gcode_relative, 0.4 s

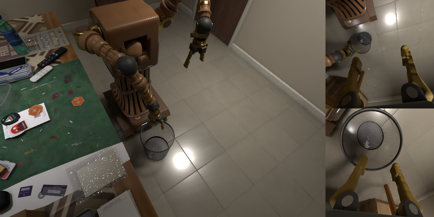R 465 -36 422, 19 9 -98, 80 56 21, 60. L 388 230 807, 0 0 -100, 0 100 0, 100. Camera 900 -339 1428, -44 34 -83, 53 85 6

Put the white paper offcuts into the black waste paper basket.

T1 G91 G1 X-1.8 Y-0.6 Z1.5 A-0.5 B-0.1 C0.1 S60.0
